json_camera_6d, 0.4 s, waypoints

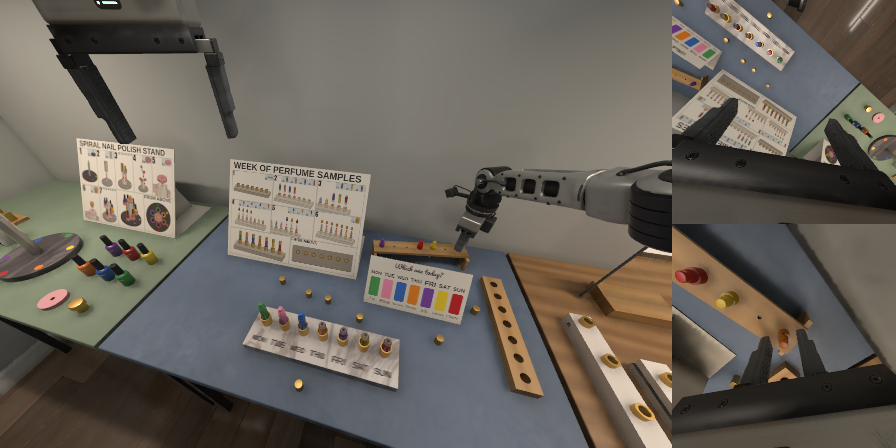R 368 57 656, 0 76 65, 69 -47 56, 32. L -190 -115 270, 0 76 64, -99 10 -12, 110. Base. Camera 548, 0 -76 -64
{"right": {"position": [0.368, 0.057, 0.656], "rotation": [-0.727, -0.443, 0.524, 0.686, -0.470, 0.555], "gripper": 0.032}, "left": {"position": [-0.190, -0.115, 0.270], "rotation": [0.159, 0.636, -0.755, -0.987, 0.102, -0.121], "gripper": 0.110}, "base": [0.000, 0.000, 0.000]}

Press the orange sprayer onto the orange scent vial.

{"right": {"position": [0.368, 0.066, 0.664], "rotation": [-0.731, -0.439, 0.523, 0.683, -0.474, 0.556], "gripper": 0.032}, "left": {"position": [-0.191, -0.114, 0.270], "rotation": [0.159, 0.636, -0.755, -0.987, 0.102, -0.121], "gripper": 0.110}, "base": [0.000, 0.000, 0.000]}
